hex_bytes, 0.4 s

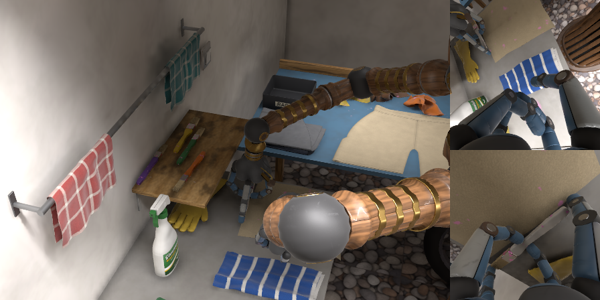R 64 1278 1475, -9 100 2, -97 -9 21, 14, tips 0 -17 163, 117 0 177, 1 17 163, -123 0 173. L 143 1107 1075, 1 88 47, 100 0 -2, 38, tips 0 30 175, -27 0 110, 0 -27 179, 12 0 140. Base. Camera 2206, -1 59 81, 100 1 0

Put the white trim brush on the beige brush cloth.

80C7B67DC7E2804803FFF80080080084B8007D78008008007B48017E3800800800800800800CE7800800800800800800800800800800800800800800800
